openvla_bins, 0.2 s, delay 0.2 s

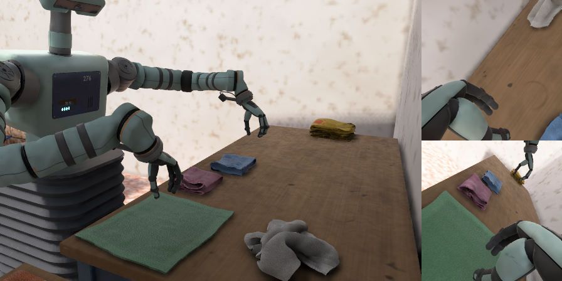R -110 120 809, -1 97 25, 65 -18 74, 32, tips 13 17 105, 18 62 105, 4 62 105. L 154 -26 1201, -1 97 25, -82 -15 56, 32, tips 12 -17 105, 18 -61 106, 4 -62 105. Base. Camera 1214, 1 -97 -25

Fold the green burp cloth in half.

128 128 128 128 128 128 102 128 128 128 128 128 128 128 128 128 128 128 128 128 128 128 101 128 128 128 128 128 128 128 128 128 129 97 128
